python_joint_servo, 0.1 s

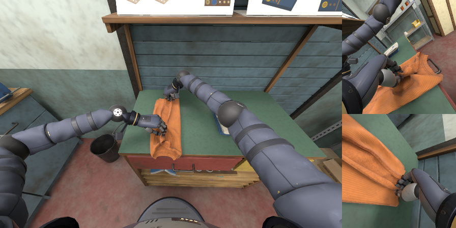R joints 76 0 -70 34 75 -57 -52, 733 -7 830, 26 -23 -94, 29 94 -16, 0, tips 16 42 123, 21 57 125, 4 57 125, -12 52 122, -28 55 109. L joints 64 51 -81 108 118 -39 -58, 445 49 847, 1 -39 -92, -2 92 -39, 0, tips 16 -43 123, 21 -57 125, 4 -55 125, -12 -51 122, -28 -53 109. Torso joints 621. Base. Head 0 47. Camera 130 0 1332, 68 0 -73, 0 -100 0
right.servo_j([1.327, 0.008, -1.228, 0.588, 1.314, -1.002, -0.909])
right.gripper.move(0.000)
right.move_thumb(0.016, 0.042, 0.123)
right.move_index(0.021, 0.057, 0.125)
right.move_middle(0.004, 0.057, 0.125)
right.move_ring(-0.012, 0.052, 0.122)
right.move_little(-0.028, 0.055, 0.109)
left.servo_j([1.114, 0.886, -1.416, 1.882, 2.068, -0.675, -1.013])
left.gripper.move(0.000)
left.move_thumb(0.016, -0.043, 0.123)
left.move_index(0.021, -0.057, 0.125)
left.move_middle(0.004, -0.055, 0.125)
left.move_ring(-0.012, -0.051, 0.122)
left.move_little(-0.028, -0.053, 0.109)
torso.move(0.621)
base.move(0.000, 0.000, 0.000)
head.move(-0.002, 0.819)

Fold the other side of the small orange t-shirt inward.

right.servo_j([1.315, 0.021, -1.214, 0.597, 1.329, -0.995, -0.930])
right.move_thumb(0.016, 0.041, 0.123)
right.move_index(0.021, 0.056, 0.124)
right.move_middle(0.004, 0.056, 0.125)
right.move_ring(-0.012, 0.055, 0.122)
right.move_little(-0.028, 0.058, 0.109)
left.servo_j([1.143, 0.875, -1.445, 1.881, 2.021, -0.680, -0.963])
left.gripper.move(0.005)
left.move_thumb(0.015, -0.036, 0.124)
left.move_index(0.021, -0.058, 0.125)
left.move_middle(0.004, -0.059, 0.126)
left.move_ring(-0.012, -0.059, 0.122)
left.move_little(-0.028, -0.060, 0.109)
